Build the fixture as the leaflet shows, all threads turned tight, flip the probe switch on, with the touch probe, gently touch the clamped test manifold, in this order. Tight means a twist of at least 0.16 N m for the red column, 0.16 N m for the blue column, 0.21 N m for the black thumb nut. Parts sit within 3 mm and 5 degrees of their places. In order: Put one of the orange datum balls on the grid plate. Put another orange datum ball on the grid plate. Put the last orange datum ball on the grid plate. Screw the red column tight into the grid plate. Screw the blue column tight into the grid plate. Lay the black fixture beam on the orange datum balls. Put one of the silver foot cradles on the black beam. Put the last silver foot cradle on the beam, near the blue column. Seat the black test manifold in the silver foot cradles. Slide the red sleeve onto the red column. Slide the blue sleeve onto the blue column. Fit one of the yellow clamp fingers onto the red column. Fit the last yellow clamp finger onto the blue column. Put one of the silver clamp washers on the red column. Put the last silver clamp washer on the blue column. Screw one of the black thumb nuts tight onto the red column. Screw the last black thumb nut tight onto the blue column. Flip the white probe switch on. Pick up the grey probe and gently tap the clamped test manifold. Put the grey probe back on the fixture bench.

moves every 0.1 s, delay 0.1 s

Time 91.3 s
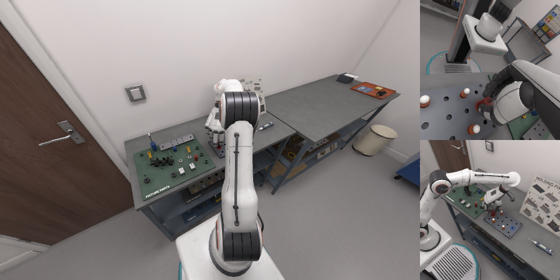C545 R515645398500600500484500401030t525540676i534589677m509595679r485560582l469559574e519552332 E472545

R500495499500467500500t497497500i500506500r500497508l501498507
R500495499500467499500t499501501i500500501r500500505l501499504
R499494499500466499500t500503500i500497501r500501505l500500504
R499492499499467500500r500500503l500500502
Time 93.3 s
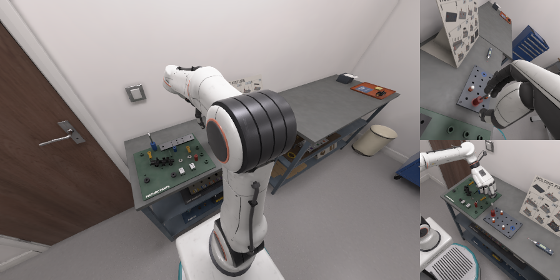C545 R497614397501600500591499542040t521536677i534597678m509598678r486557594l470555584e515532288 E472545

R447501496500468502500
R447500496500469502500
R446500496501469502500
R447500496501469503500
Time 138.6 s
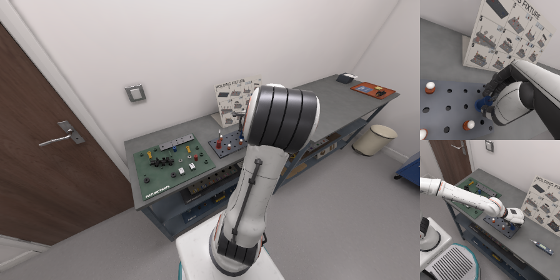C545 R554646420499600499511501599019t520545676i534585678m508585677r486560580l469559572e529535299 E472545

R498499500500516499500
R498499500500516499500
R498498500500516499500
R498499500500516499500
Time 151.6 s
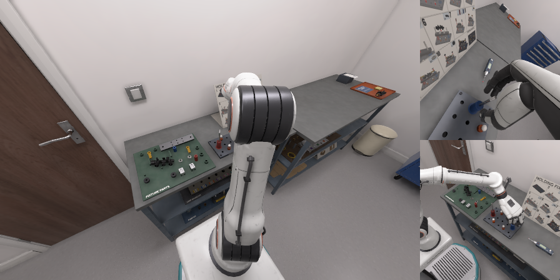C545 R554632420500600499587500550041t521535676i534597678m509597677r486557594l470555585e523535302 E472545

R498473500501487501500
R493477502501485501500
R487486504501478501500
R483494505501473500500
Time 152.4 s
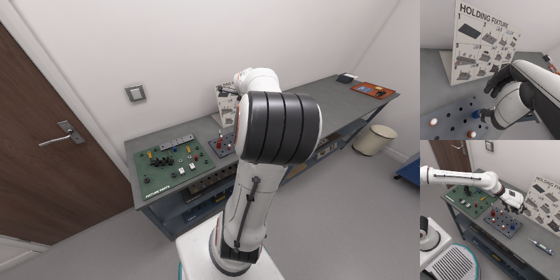C545 R545619423501600499534500594041t521535676i534597678m509597677r486557594l470555585e524533290 E472545

R485498499500474501500
R484498497500474502500
R483497494500473502500
R482497490500472502500
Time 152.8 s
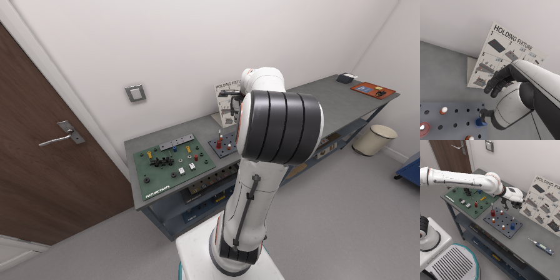C545 R537618423502600500489501599041t521535676i534597678m509597677r486557594l470555585e525533292 E472545

R481498485500471502500
R480498481500469502500
R479497478499469502500
R479497474499469502500
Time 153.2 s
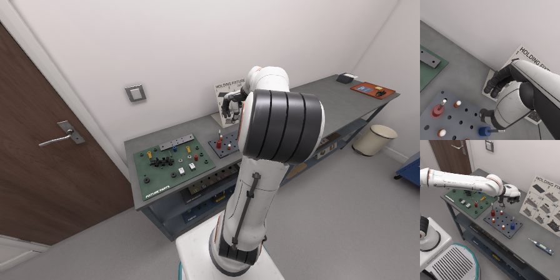C545 R530618417502600501451500587041t521535676i534597678m509597677r486557594l470555585e526533292 E472545

R479497472499469502500
R479497470498469502500
R481501472498470501500
R483508475498474501500
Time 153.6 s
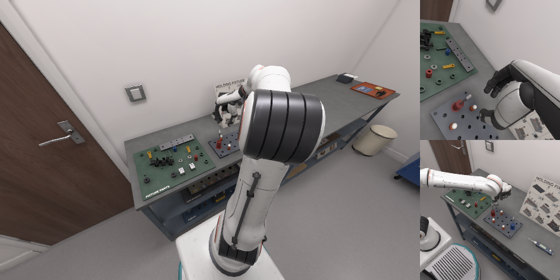C545 R521616406501600502417500555041t521535676i534597678m509597677r486557594l470555585e526533292 E472545

R487519481497481501500
R493532490497490501500
R498539496
R500536498
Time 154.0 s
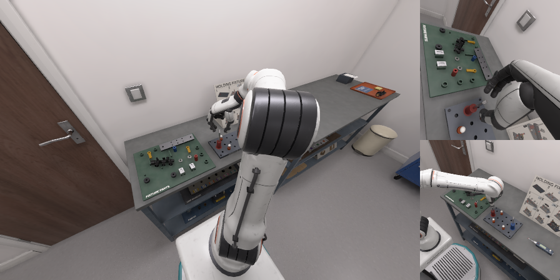C545 R515624398501600501404500529041t521535676i534597678m509597677r486557594l470555585e526534296 E472545

R500525499
R500511499
R500502499
hold
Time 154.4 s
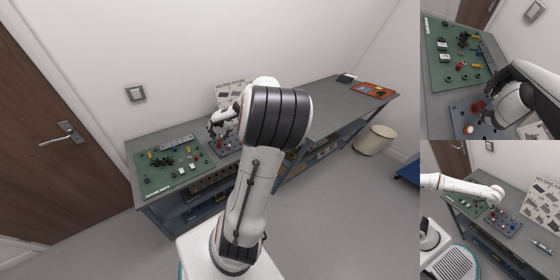C545 R515636398500600500404500529041t521535676i534597678m509597677r486557594l470555585e527535299 E472545

hold
R500505499t500504500i500497500m500496500
R500512499
R500515499i500497500
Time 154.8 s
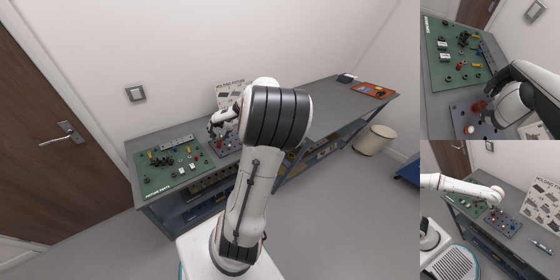C545 R515639398500600500404500529035t521538676i534595678m509594677r486557594l470555585e527535300 E472545

R500514499t501502500i499500500
R500514499t501508498i499496499m500497499r500501497l500501497
R500514499t500503500i500497500m500497500r499500500l501500500
R500508499t500502501m500496501r500500501l500500501
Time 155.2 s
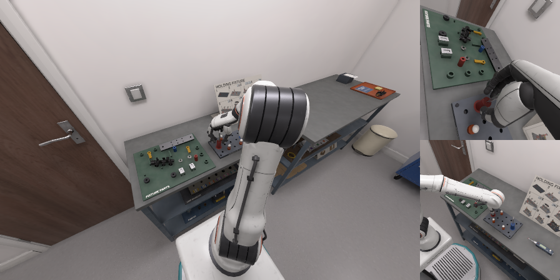C545 R515645398500600500404500529028t522543675i533593677m509592677r486557592l470556583e528536302 E472545

Rt499495501i500498501m500497501
Ri500497501m500496501
Rt500496500i500496500m500495500
Ri500495500m500495500
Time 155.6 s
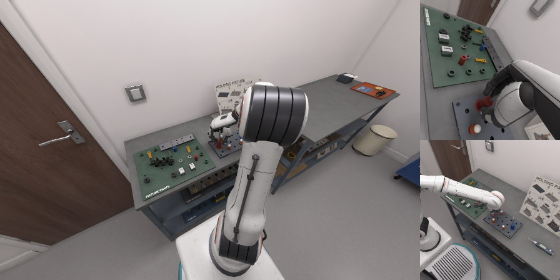C545 R515646398500600500404500529028t521539676i534589678m509587679r486557594l470556585e528536303 E472545

Ri500494500m500499499
Rm500500499
Rt500501500i500499500m500498499
Rt501508498i499497498m500494498r500500498l501500498
Rt501517496i498492497m500490497r500500496l501500496
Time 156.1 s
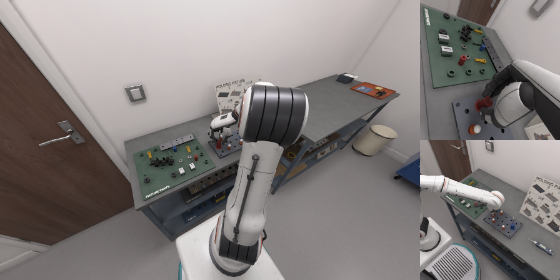C545 R515646398500600500404500529026t521538676i534585679m509587678r486557594l470556585e528536303 E472545

Rt502525493i498488496m499486495r500500496
Rt502523493i498488496m499486494r500500496l501501496
Rt502523493i498487496m499485494r500500496l501501496
Rt502523493r500500496
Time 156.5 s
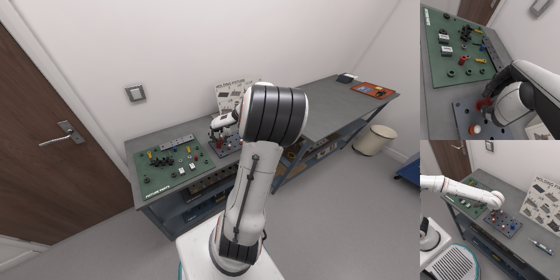C545 R515646398500600500404500529018t522545675i534583678m509585678r486557589l470556580e528536303 E472545

Rr500501496l500501497
R501499499500499500500r500501496l500501497
R501499499500498500500
Rr499501496l500501497
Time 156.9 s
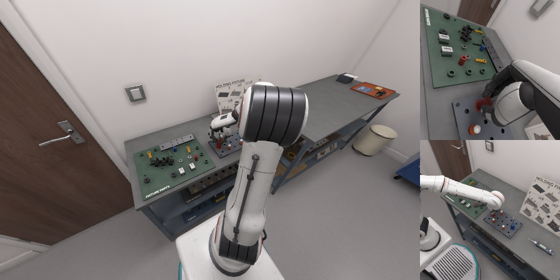C545 R515646398500600500404500528018t522545676i534583678m509585678r487557584l470558576e528536303 E472545

R501500499500499500500
R501500499500502500500
R501500499500520499500r500502498l500501498
R501500499500539499500
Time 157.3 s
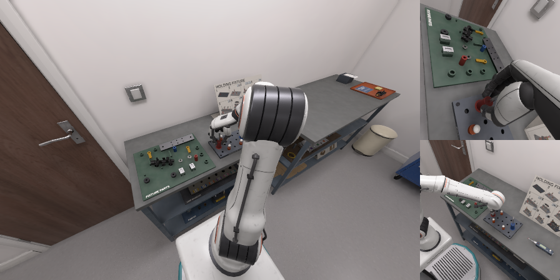C545 R515646398500600500404500528018t522545676i534583678m509585678r486558581l469559573e528536303 E472545

R501500499501543499500
R502499500501539499500t508523493m499483493r499502499
R502499501501534499500t512523493i497491496m499482492
R503499501502527499500
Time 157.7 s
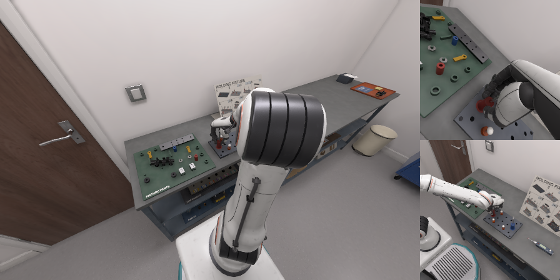C545 R515646398499600499434501576016t513546675i534579677m510587679r486560579l469559572e524532288 E472545

R503499501502521498500t517523493m498480491
R504499501501519498500
R505499501501518499500t518523493i498495498m497478490
R506499502501518499500t511522493
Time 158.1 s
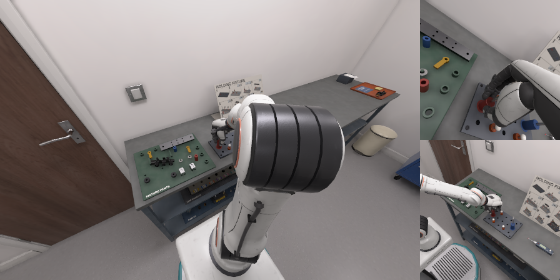C545 R514646398499600499463500593015t519547675i533577676m510589679r485561579l469559572e523531280 E472545

R507499502500518498500t499518494i499494498m498481493
R507498501500516498500
R507498501500515499500t494515495i499494498m499480492
R507499501500515499500m499479492
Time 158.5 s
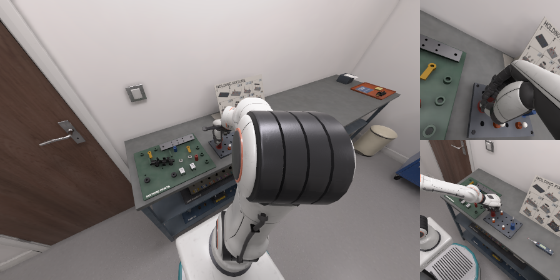C545 R514646398499600499487501599006t530554673i533574675m509589680r485561579l469559572e522531276 E472545

R508499500500515499500t495517494i498494498m498478492
R508499500500515499500
R508500500500515499500
R508500499500515498500
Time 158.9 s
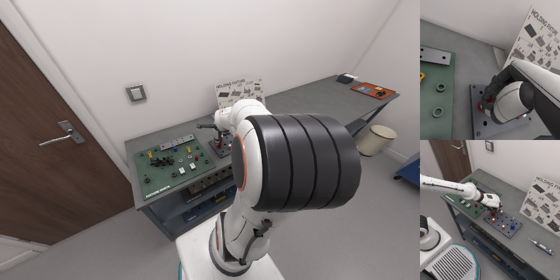C545 R514646398499600500508500600007t528552674i532572675m509589681r485561579l469559572e523531275 E472545

R508500499499518498500
R508500499499523499500
R509500499499525499500
R509499498499525499500
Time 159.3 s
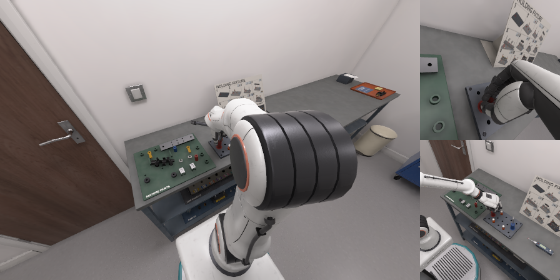C545 R513646399499600501534500594006t525552674i532570674m509590681r485561579l469559572e522531276 E472545

R509499497499521499500
R509499497499512498500
R509499497498505499500
hold
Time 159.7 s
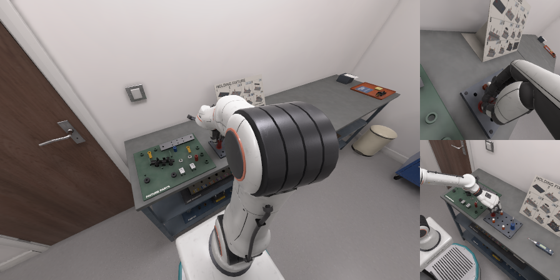C545 R513646399500600502557499582007t523551675i531568674m509590682r485561579l469559572e521531280 E472545

hold
Rt501511497m499486495
Rt500501500m500499500
Rt500499500i500501500m500501500
Rt500499500i500502500m500501500
Rt500498499i500503500m500501499
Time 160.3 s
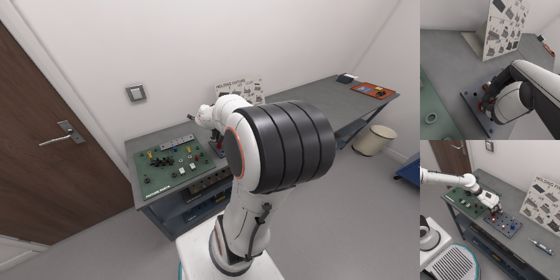C545 R513646399500600501557500582009t523550675i531568674m510593682r485561579l469559572e521531281 E472545

Rt500497499i500504500m500502499
Rt499490501i501514502m499506498r500499502l500499502
Rt499486502i503527504m499508497r500497509l501497508
Rt499490502i502528504m499504497r500499507l501498506
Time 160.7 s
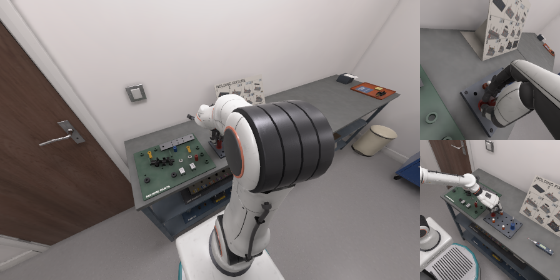C545 R513646399500600500558500582019t523543675i532571673m509597680r486560580l469559573e521531281 E472545

Ri501531504m500500498r500499504l502497505
Ri499512501m500497499r500497505l501499506
Ri500501501r500498507
Ri500494501r500498504
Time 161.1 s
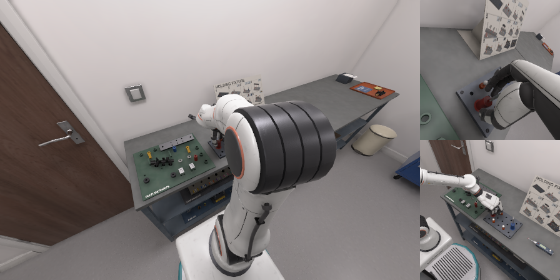C545 R515646399500600500558500581043t522536676i533603677m509598678r486556591l470555583e521531281 E472545

Rt499500500r500501502l500500502
Ri500497500r500501501
hold
Rr500500501
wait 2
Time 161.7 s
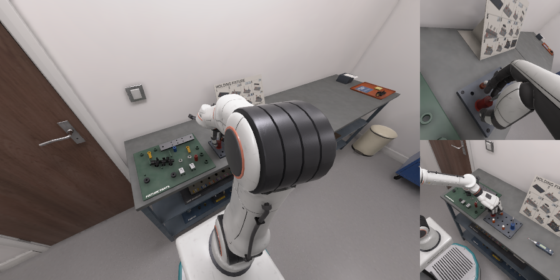C545 R515646399500600500559500581040t521536676i534597678m509598678r486557594l469555585e521531281 E472545

R501500500
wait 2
R500500499
hold
R500498500
R500488500
